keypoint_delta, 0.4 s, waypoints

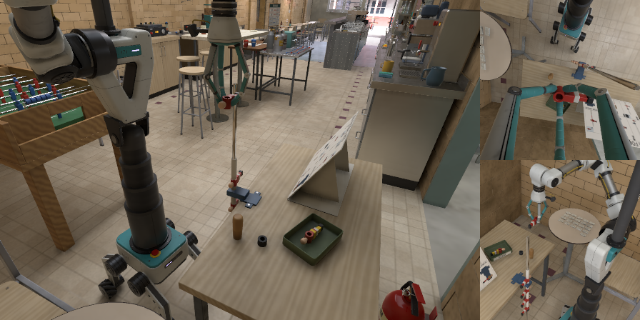R -35 230 711, 0 100 -1, 70 0 71, 18, tips 0 -14 198, 10 7 197, -18 10 199. Base. Camera 661, 1 50 86, 100 -2 0

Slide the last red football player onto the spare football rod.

R513448597511501511490501489t499511497i489501497m523484489 B500500500
